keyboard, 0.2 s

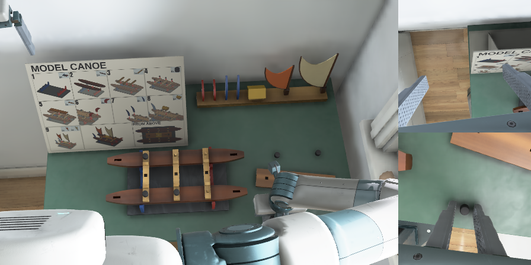R 208 1347 345, 0 100 0, 100 0 6, 30. L -479 1003 671, 0 100 0, 99 0 15, 128. Base. Camera 1362, 0 91 41, 100 0 0

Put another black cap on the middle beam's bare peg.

R> f1
